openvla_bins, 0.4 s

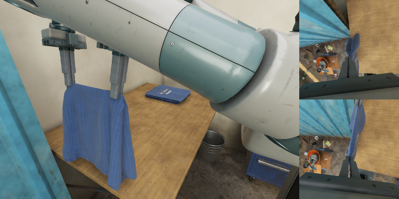R -96 -17 449, -18 93 31, 50 -18 85, 6. L -282 -61 553, 0 98 20, 50 -17 85, 3. Base. Camera 538, -1 -91 -41

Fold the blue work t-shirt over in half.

145 147 167 132 129 125 9 145 147 167 133 130 125 3 128 128 128
